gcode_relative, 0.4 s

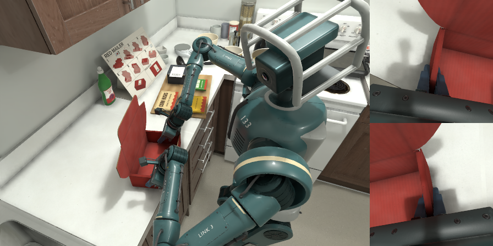R 463 -97 26, 53 6 -85, 11 -99 0, 9. L 432 136 38, 54 7 -84, 11 -99 -1, 9. Base. Camera 170 554 788, 19 -70 -69, -97 -23 -3

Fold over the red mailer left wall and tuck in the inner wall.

T1 G91 G1 X0.0 Y0.0 Z0.0 A0.0 B0.0 C0.0 S0.0
T2 G91 G1 X-0.5 Y-0.5 Z-14.4 A-0.2 B0.3 C-0.1 S8.3
